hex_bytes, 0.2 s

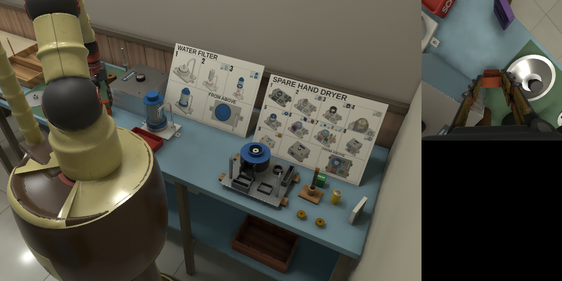R -490 894 1259, 0 100 0, -98 0 -22, 47. Base. Camera 969, -1 67 74, 100 2 0

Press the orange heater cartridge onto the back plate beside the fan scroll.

802802634800800800B9C800800800
